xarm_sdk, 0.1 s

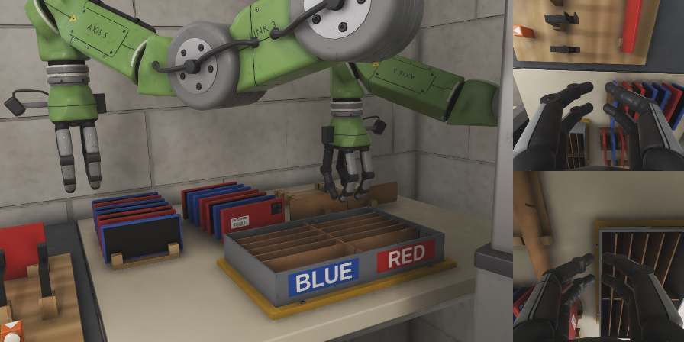R 322 -124 95, 2 -1 -100, -98 20 -2, 10, tips 18 -13 147, 18 13 147, -18 12 146, -18 -13 147. L 470 332 175, 0 0 -100, 98 -21 0, 16, tips 18 16 147, 18 -16 146, -18 -16 146, -18 16 146. Base. Camera -255 531 317, 78 -59 -20, -61 -79 -4
right.set_servo_cartesian([321.8, -123.9, 95.0, -178.8, -0.2, -101.5])
right.set_gripper_position(71)
right.move_thumb(18.3, -13.4, 147.0)
right.move_index(18.4, 13.1, 146.8)
right.move_middle(-18.4, 12.4, 146.1)
right.move_ring(-18.4, -13.1, 146.9)
left.set_servo_cartesian([469.9, 332.1, 175.1, -179.9, 0.1, 77.8])
left.set_gripper_position(106)
left.move_thumb(18.5, 16.2, 146.6)
left.move_index(18.4, -15.6, 146.2)
left.move_middle(-18.4, -15.6, 146.3)
left.move_ring(-18.4, 15.6, 146.2)
base.move(0.0, 0.0, 0.0)

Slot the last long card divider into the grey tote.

right.set_servo_cartesian([357.0, -164.1, 94.3, -178.8, -0.4, -101.5])
right.set_gripper_position(69)
right.move_index(18.4, 13.0, 146.8)
right.move_middle(-18.4, 12.6, 146.0)
right.move_ring(-18.4, -13.0, 147.0)
left.set_servo_cartesian([470.1, 332.0, 175.0, -179.9, 0.1, 77.8])
left.set_gripper_position(110)
left.move_thumb(18.4, 15.5, 145.9)
left.move_index(18.4, -15.4, 146.6)
left.move_middle(-18.4, -15.4, 146.6)
left.move_ring(-18.4, 15.4, 146.6)
base.move(0.1, 0.0, 0.0)
